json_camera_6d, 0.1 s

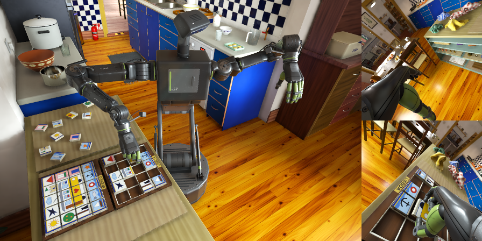R -214 175 1007, -5 78 63, 50 56 -66, 27, tips 17 18 107, 16 76 108, 7 45 63, -10 42 56, -22 42 50. L 467 -123 991, -4 78 62, -10 -63 77, 96, tips 15 12 123, 21 -106 124, 4 -106 125, -13 -107 122, -28 -104 102. Base. Camera 813, 4 -78 -62
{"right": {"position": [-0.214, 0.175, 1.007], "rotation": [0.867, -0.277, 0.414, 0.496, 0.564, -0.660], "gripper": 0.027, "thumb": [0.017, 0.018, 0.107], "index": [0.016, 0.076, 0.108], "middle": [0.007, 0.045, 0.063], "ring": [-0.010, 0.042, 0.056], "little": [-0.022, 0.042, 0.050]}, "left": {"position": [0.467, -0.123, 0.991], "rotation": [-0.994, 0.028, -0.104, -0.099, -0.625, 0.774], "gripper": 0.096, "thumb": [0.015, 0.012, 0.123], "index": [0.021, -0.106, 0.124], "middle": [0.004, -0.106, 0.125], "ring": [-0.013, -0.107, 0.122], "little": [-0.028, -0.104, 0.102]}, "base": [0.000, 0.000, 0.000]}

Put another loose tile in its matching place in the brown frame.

{"right": {"position": [-0.213, 0.175, 1.007], "rotation": [0.868, -0.277, 0.413, 0.495, 0.561, -0.663], "gripper": 0.011, "thumb": [0.018, 0.031, 0.103], "index": [0.018, 0.064, 0.104], "middle": [0.007, 0.045, 0.063], "ring": [-0.011, 0.042, 0.056], "little": [-0.022, 0.042, 0.050]}, "left": {"position": [0.466, -0.124, 0.991], "rotation": [-0.994, 0.028, -0.104, -0.099, -0.625, 0.775], "gripper": 0.096, "thumb": [0.015, 0.012, 0.123], "index": [0.021, -0.106, 0.124], "middle": [0.004, -0.106, 0.125], "ring": [-0.013, -0.107, 0.122], "little": [-0.028, -0.104, 0.102]}, "base": [0.000, 0.000, 0.000]}
